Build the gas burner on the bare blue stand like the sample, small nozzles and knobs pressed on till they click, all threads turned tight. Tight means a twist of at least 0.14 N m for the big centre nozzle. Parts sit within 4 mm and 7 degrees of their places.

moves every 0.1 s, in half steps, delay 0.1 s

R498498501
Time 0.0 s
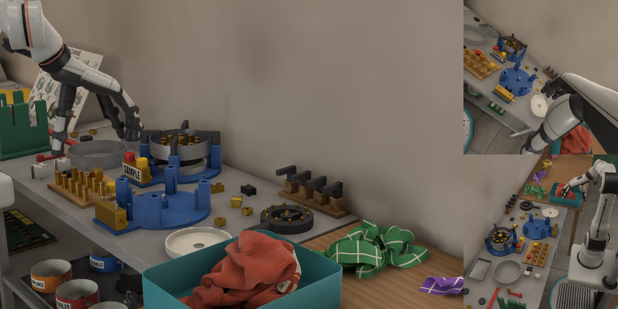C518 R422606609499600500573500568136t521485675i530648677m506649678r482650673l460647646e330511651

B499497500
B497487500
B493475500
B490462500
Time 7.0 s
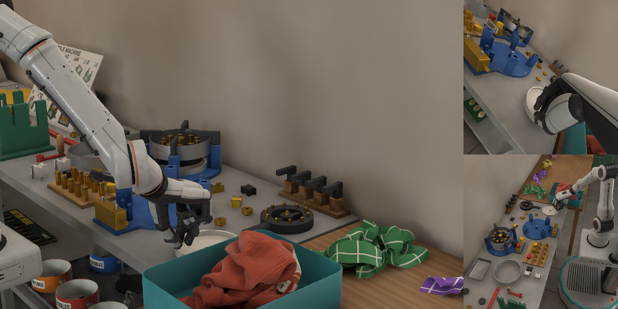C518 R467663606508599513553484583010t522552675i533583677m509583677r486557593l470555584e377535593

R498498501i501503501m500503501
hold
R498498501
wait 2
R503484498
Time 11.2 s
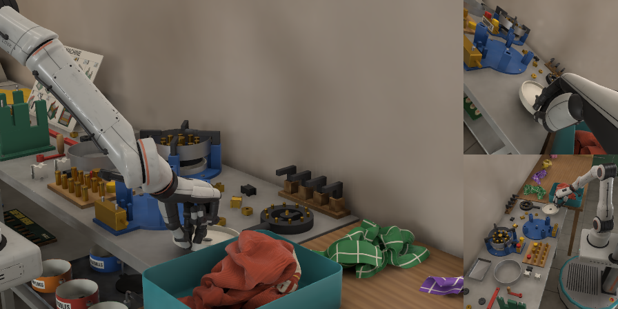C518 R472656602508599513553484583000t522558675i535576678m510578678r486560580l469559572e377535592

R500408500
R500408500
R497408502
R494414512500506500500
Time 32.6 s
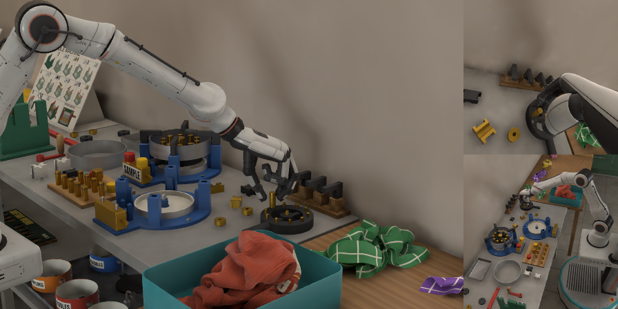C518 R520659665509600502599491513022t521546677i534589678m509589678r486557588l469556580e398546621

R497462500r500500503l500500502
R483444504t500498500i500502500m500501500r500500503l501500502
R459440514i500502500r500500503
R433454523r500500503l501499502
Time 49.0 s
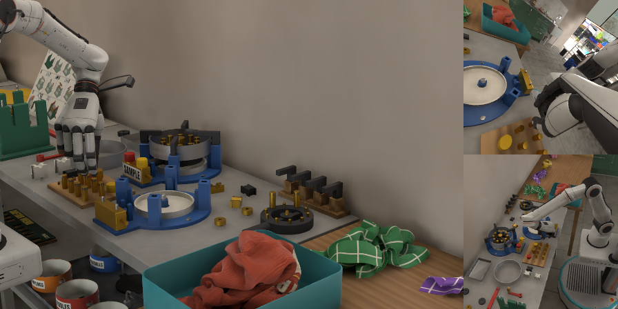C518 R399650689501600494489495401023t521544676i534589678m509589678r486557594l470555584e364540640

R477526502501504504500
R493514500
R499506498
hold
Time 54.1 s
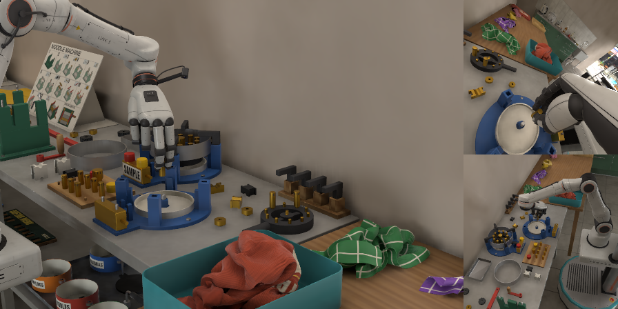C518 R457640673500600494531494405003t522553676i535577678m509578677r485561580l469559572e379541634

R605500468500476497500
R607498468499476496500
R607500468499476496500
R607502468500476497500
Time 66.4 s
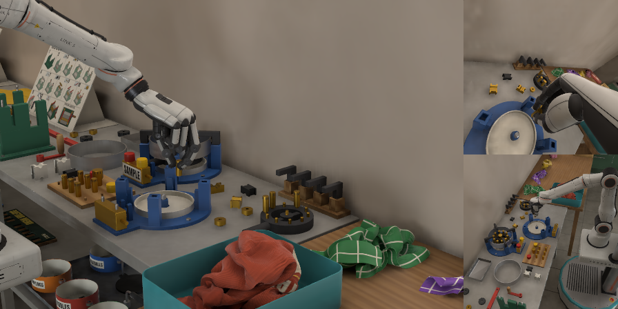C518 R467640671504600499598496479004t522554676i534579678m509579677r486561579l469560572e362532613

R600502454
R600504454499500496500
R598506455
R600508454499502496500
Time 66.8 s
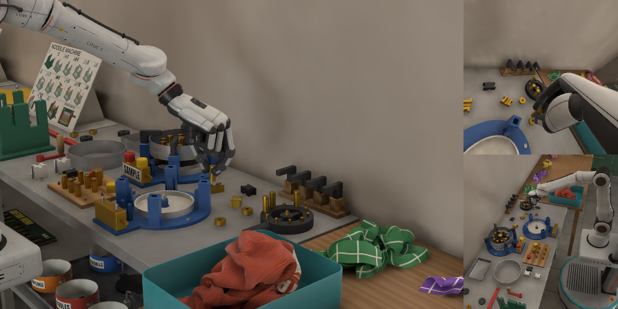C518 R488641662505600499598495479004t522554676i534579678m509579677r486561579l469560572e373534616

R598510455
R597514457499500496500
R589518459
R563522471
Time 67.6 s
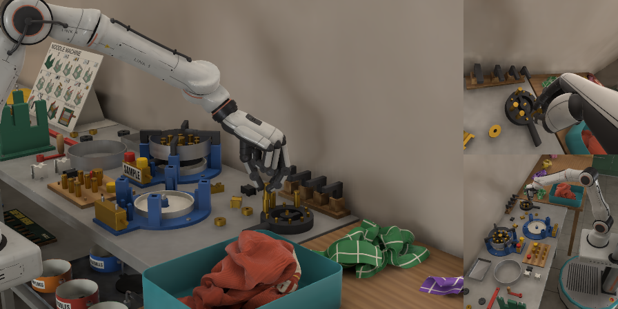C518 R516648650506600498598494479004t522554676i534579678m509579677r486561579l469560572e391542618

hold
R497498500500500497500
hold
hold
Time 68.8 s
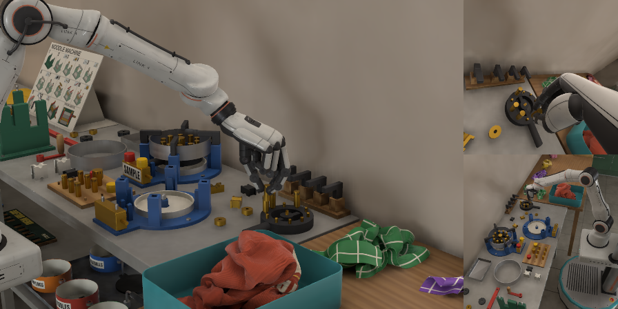C518 R516648650507600498597493479004t522554676i534579678m509579677r486561579l469560572e391542618

R497508500
R496528498
R497540500502500499500
R497542500
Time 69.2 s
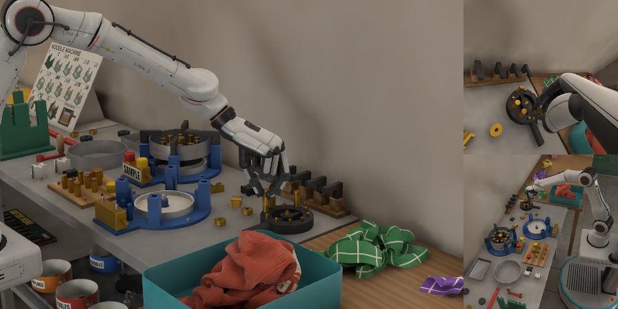C518 R516654650507600499597492479004t522554676i534579678m509579677r486561579l469560572e392543619

R497538500
R497532500
R497522500
R494516499
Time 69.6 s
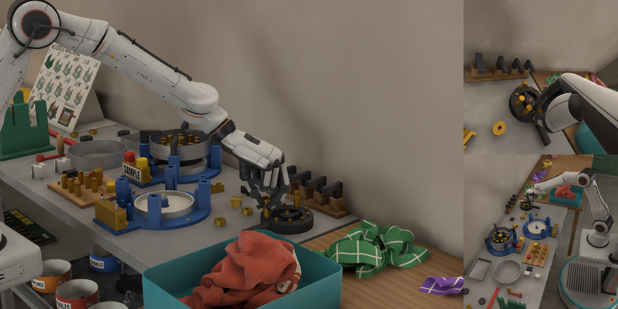C518 R516659650508600499597492479003t522554676i534579678m509578677r486561579l469560572e395544620

R494510499
R497504500
R499500498
hold
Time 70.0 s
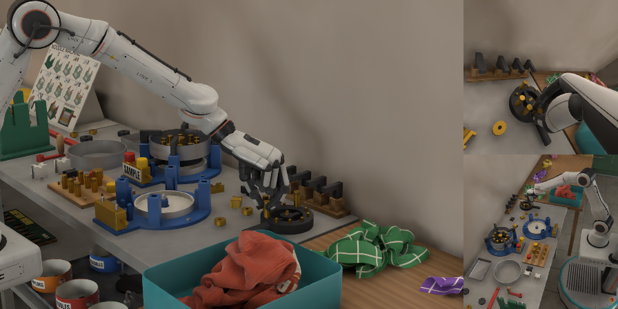C518 R516659650508600499597492479004t522554676i534579678m509579677r486561579l469560572e394544620

Rt499515495
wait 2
Rt500507498i499496499m500497499
Rt501500500i500499500m500499500
Rt500499500i500501500m500501500
Rt500499500i500502500m500502500
Rt500498500i500502500m500503500
Rt500498500i500502500m500503500
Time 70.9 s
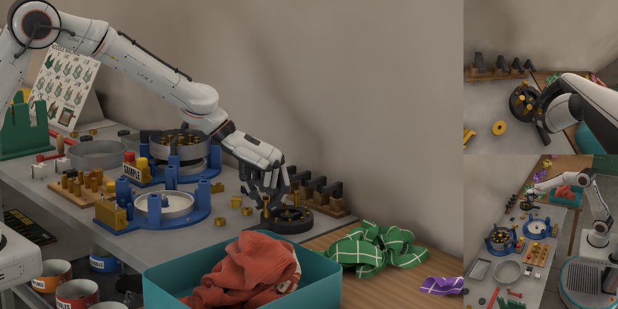C518 R516659650508600499597492479008t522552676i534582678m509581677r486561579l469560572e395544620

R497498500t500495500i499505499m500506500r500498505l501498504
Ri499506499l500498504
Ri500504500r500498510l501497508
Ri500501501r500498507l500499505
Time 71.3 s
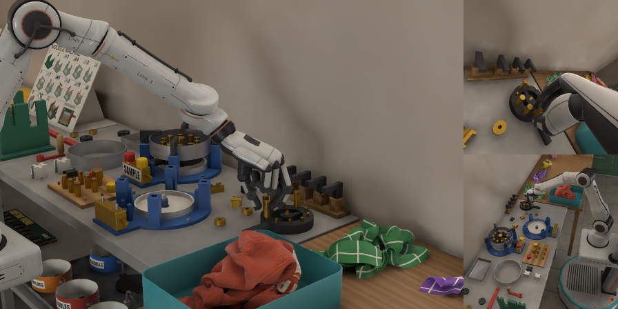C518 R515660650508600499597492479019t521547676i533588677m509587677r486559586l469557577e395544620

R499484498t500499500r500500505l500500504
R499460498i500499500r500500503l501500502
R483440507t500497501i500501500m500502501r500500503l501500502
R457438518l501500502
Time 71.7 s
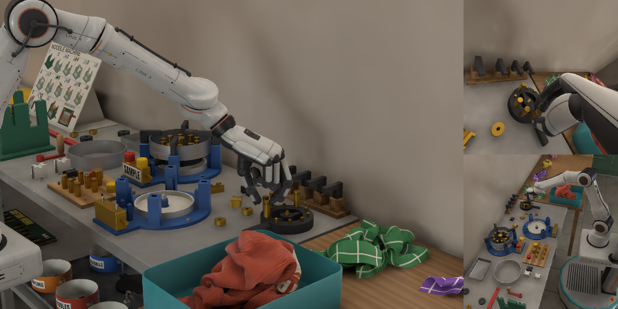C518 R515653650508600499597492479021t521545677i533587678m509588678r486558592l470556582e391542619

R429452531t500498500r500499502l500500502
R410476539498498501500i500501500l500499502
R402492545500496503500
R400498546l501499501
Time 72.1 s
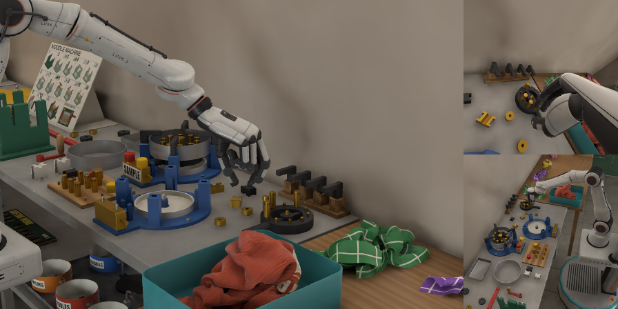C518 R497646658509600499598491480024t521543677i533589678m509589678r486557594l469556584e378536617

R397498545
R397498545500498503500
R400500546501496504500
R397502545
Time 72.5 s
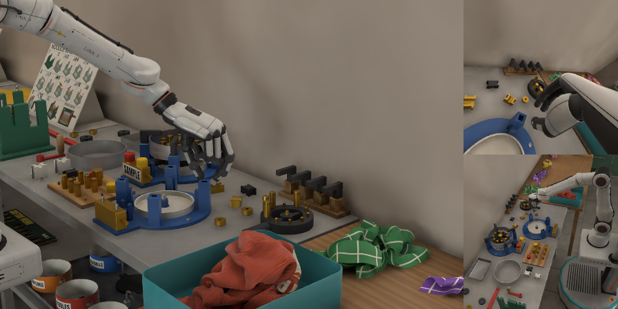C518 R476645668509600499598492481024t521543677i533589678m509589678r486557594l470555585e366532615

R397502545501498504500
R397502545
R400502546499496506500
R400502546
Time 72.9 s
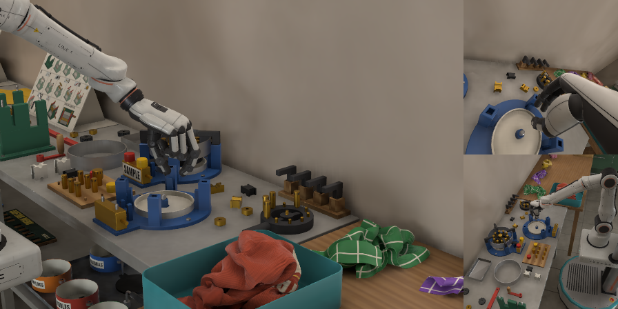C518 R454645678508600499598492483024t521543677i533589678m509589678r486557594l470555585e358531611

R399502547
R399502544501496504500
R397502545
R400502546
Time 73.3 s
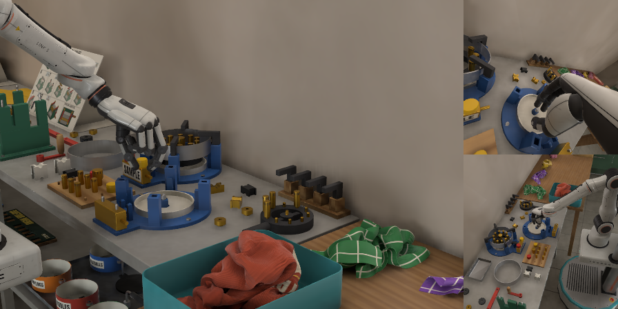C518 R432645688508600499598492485024t521543677i533589678m509589678r486557594l470555585e353530609

R402506545501498504500
R402510545499496506500
R402516545
R405524545
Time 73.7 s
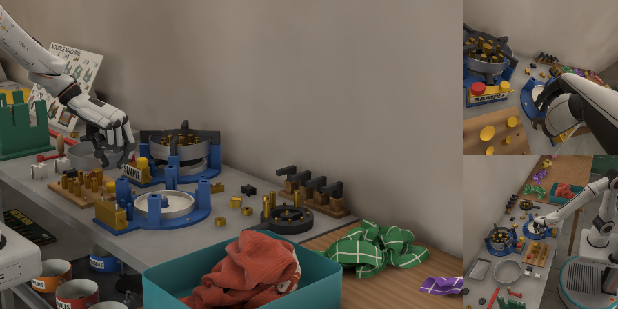C518 R411647698507600499599493486024t521543677i533589678m509589678r486557594l470555585e352531612

R425528533501498504500
R455530519
R481524508501498504500
R494516502
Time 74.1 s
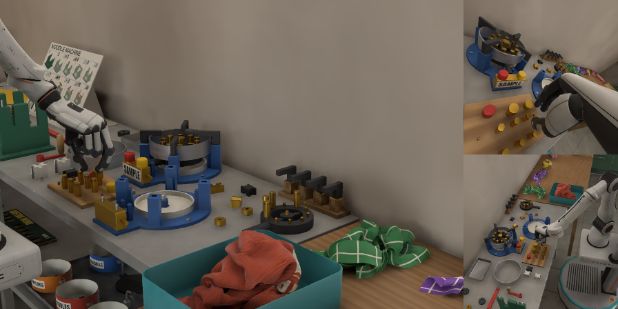C518 R400653703506600499599494487024t521543677i533589678m509589678r486557594l470555585e352532618

hold
R500502497
hold
hold
hold
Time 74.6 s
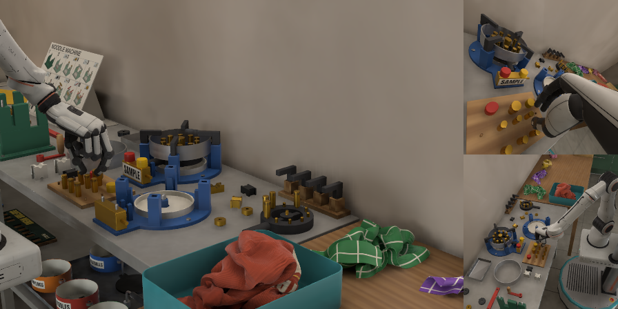C518 R400654703505600499599495487024t521543677i533589678m509589678r486557594l470555585e352532619

hold
R502498499
R503498498
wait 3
R502518506
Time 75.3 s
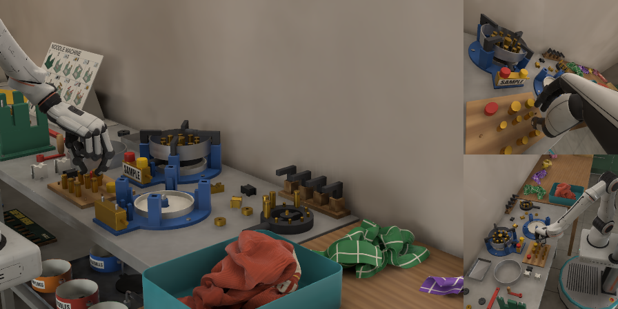C518 R400654703505600499599495487024t521543677i533589678m509589678r486557594l470555585e352532618

R504534512
R504540509
R501534502
R500520497
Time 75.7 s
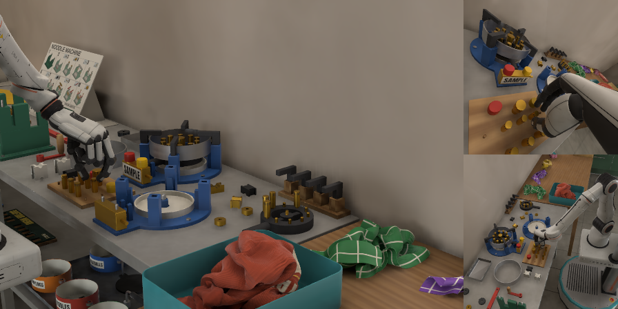C518 R401661705505600499599495487024t521543677i533589678m509589678r486557594l470555585e353533625

hold
R500498497
Rt500503500i500497500m500497500
Rt500505500i500494500m500494500
Rt500505500
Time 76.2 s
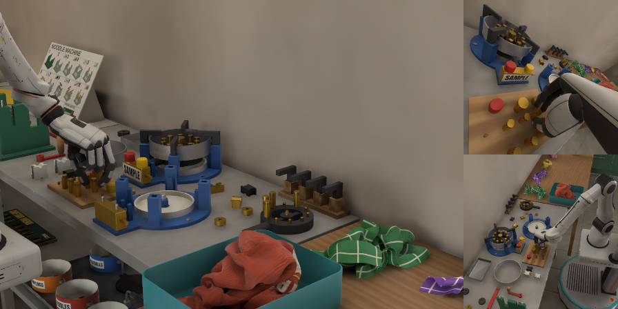C518 R401663705505600499599495487021t521545677i533587678m509587678r486557594l470555585e353533626

Rt500505500i500494500m500494500
Rt500504500i500494500m500494500
Rt500504500i500494500m500494500
Rt500499500i500499500m500494500
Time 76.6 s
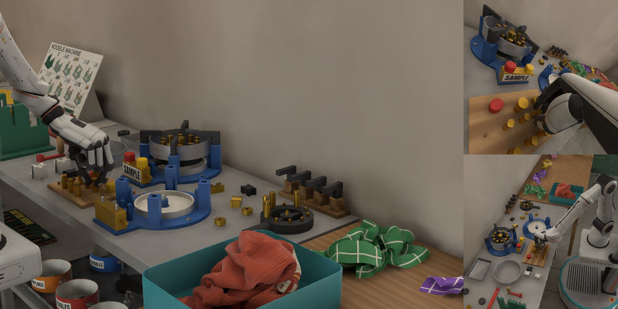C518 R401663705505600499599495487008t521550677i534580679m509579679r486557594l470555585e353533626

Rt500504499i500497499m500498499
Rt501511496i499494497m500497497r500501497l500501497
Rt501515496i499493498m500496497r500500496l501500496
Rr500500496l501501496
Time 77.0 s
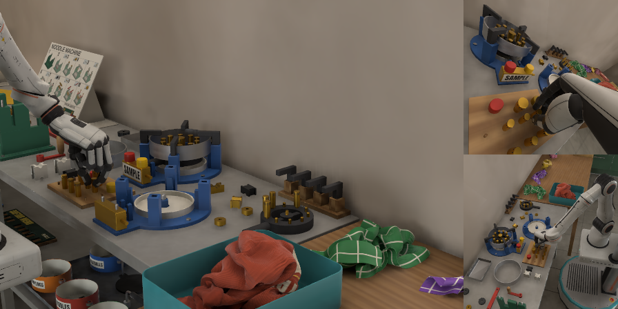C518 R401663705505600499599495487005t521551676i534579678m509577678r486557592l470556583e353533626

Ri498493498r500500496l501501496
Rt501511497i498492497r500500496l501501496
Rr500500496l500501497
Rr500501496l500500497
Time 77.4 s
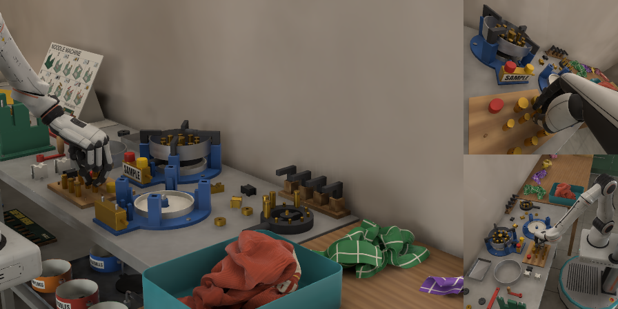C518 R401663705505600499599495487004t521552676i534579679m509577678r486557587l471557578e353533626

R500494497t502511496r499501496l500501497
R500472497
R503446498r499501497l500501497
R510424493t502512497i498492497m500495498l500501498
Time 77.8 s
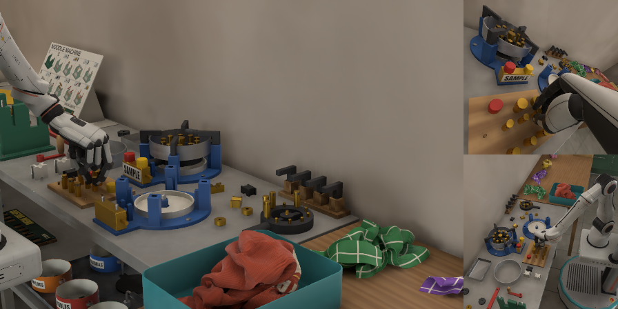C518 R401659705505600499599495487004t521552676i534579678m509577678r486558583l470558574e353532622

R524414486500496500500r500502498
R553432470500492500500t502514496i497491497l500501499
R581456455500490500500t503516495i497490497m499494497r500502499
R596476449500490500500t503517494i497490496r499502499
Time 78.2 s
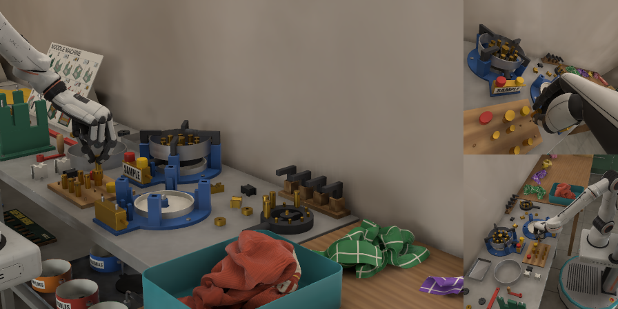C518 R406645702505600500599495490004t521552676i534579678m509577678r486559580l469559573e352531612

R600482447500488497500i498489496
R599490445500488497500
R599496445500488497500
R600500447499490496500
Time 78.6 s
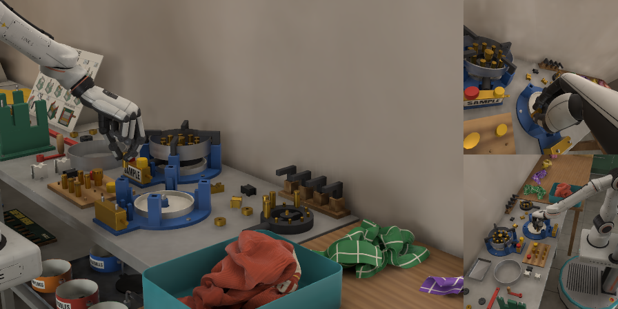C518 R430640690504600500600496500003t521553676i535579679m508576677r485561580l469560572e350530603

R598500448499490496500
R600500447500488497500
R599500445500488497500
R599498445499490496500
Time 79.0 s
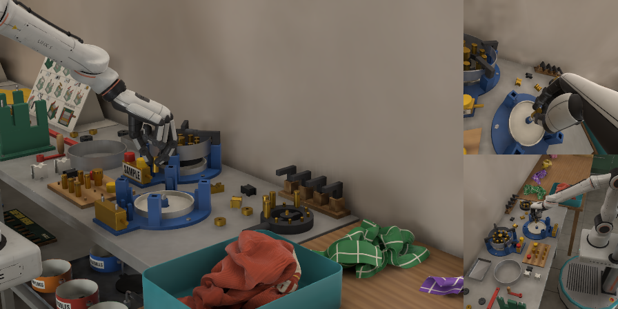C518 R451641679503600501599497510002t521554676i535579679m508576677r485561580l469560572e352530605

R599498445499490496500
R601500446500488497500t503515495i496488495
R600500447500488497500
R599500445499488496500
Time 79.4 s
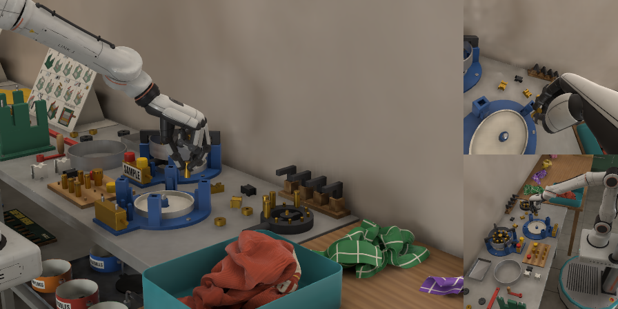C518 R472641668503600501598496519003t521553676i534580679m508576677r485561580l469560572e361531609

R599502445499488496500
R599506445500490497500
R600508447502490496500
R599510445502488496500
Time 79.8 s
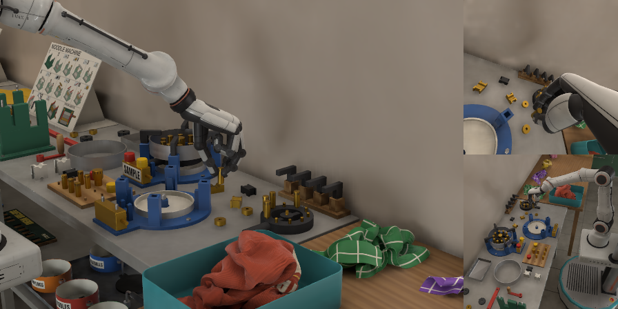C518 R494641657504600501596496527003t522553676i534580678m508575677r485561580l469560572e375534611

R599512445500488497500
R597512447500490497500
R590514451500490497500t502515495m500496498
R563520465
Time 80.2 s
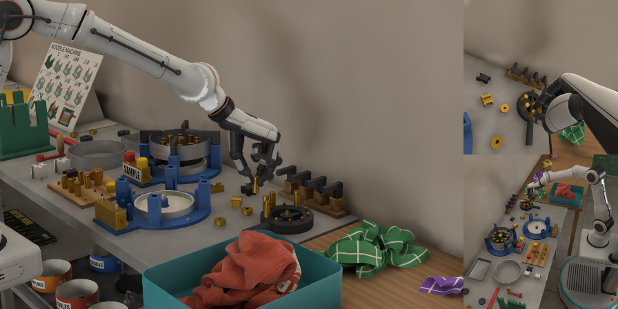C518 R514644646504600502593496536003t521553676i534580678m508575677r485561580l469560572e391541610

R533526481500496497500
R511520495
R502510499
R497502500
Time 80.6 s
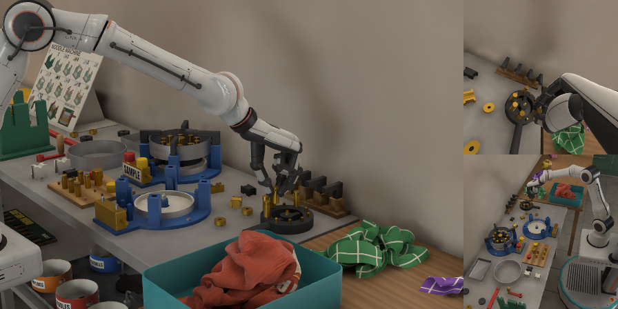C518 R522648643504600503592495539003t521553676i534580678m508576677r485561580l469560572e396544609

R497500500
hold
hold
hold
hold
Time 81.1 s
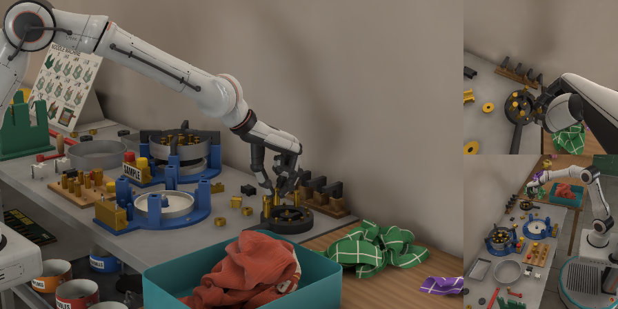C518 R522648643505600503592495539003t521553676i534580678m508576677r485561580l469560572e396543609

R496498501
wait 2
R497496500
hold
Ri497486495m500497499
R497506500502500499500
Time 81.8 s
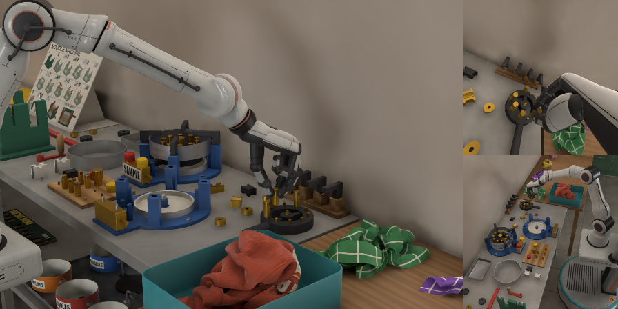C518 R521648643505600503592495539003t521553676i534580678m508576677r485561580l469560572e396543609

R496522498506500498500
R497536495508500497500
R499542496
R498542497
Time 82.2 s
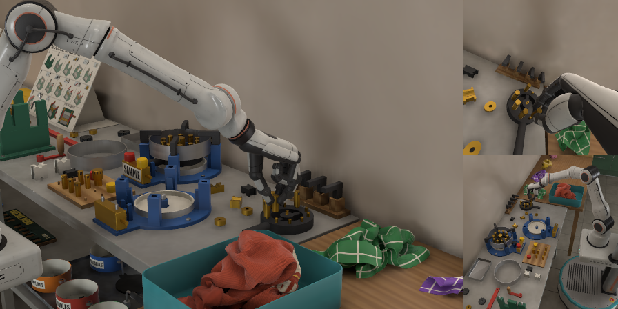C518 R521655643506600506592492538003t521553676i534580679m508576677r485561580l469560572e398545609

R497536500
R497524500
R494516499
R494510499
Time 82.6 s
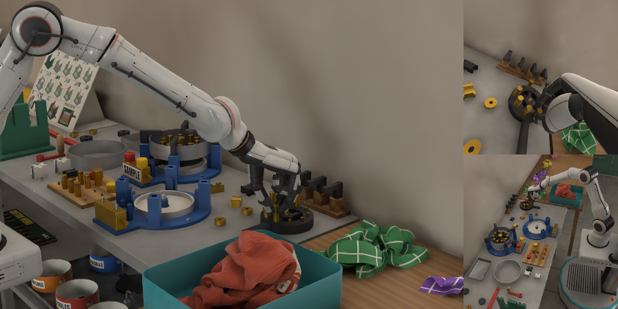C518 R521659643507600507592491538002t521554676i534580679m508576677r485561580l469560572e400546609

R497502500
R497500500
hold
hold
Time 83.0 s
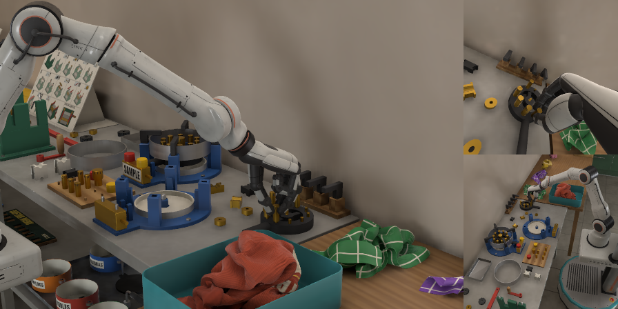C518 R521659643507600506592491538003t521553676i534580679m508576678r485561580l469560572e400546609

Rt501508498i499493498m500498500
Rt500501500i500499500m500499500
Rt500499500i500501500m500501500
Rt500499500i499502500m500502500
Rt500498500i499502500m500503500
Rt500497500i499502500m500503500
Rt500494500i500506499m500510500r500499502l501498504
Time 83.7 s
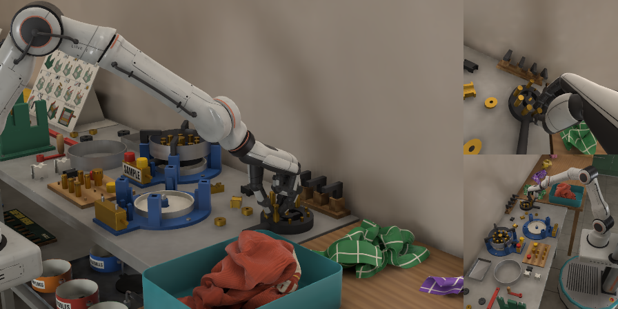C518 R521660643506600506592492538009t521551676i534583679m508578678r485561580l469560572e400546609

Rt500496500i500506498m501511500r501497509l500498504
Ri500504499m501507500r500499507l501497508
Ri500500501m501501500r500499504l501499505
R497482500i500499500r500500503l500501504
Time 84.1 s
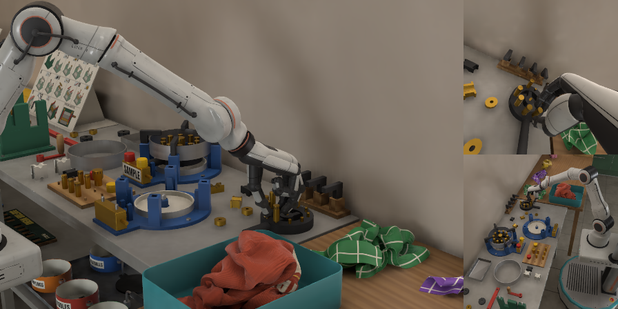C518 R521660643506600506592492538021t521546676i533589678m509589677r486559587l469556579e400546609

R497458500i500498500r500500503l500500502
R482440505500502500500t500498500i500501499m500501500r500500503l500500502
R455440517500506500500i500502500r500500503l501500502
R427456529498510501500l501500502
